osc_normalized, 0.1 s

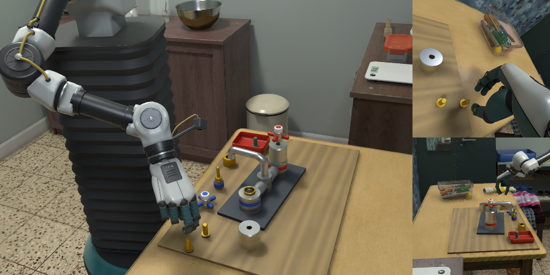R 329 -599 94, 0 0 -100, 54 -84 0, 23, tips 15 28 124, 24 66 126, 7 66 125, -10 40 66, -21 39 59. Base. Camera 512 -1253 682, -16 85 -50, 99 15 -7

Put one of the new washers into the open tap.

[-0.001, -0.001, -0.056, 0.000, 0.000, 0.000, 0.51, 0.000, 0.000, 0.000, 0.000, 0.000, 0.000, 0.000, 0.000, 0.000, 0.000, 0.000, 0.000, 0.000, 0.000, 0.000, 0.000, 0.000, 0.000]
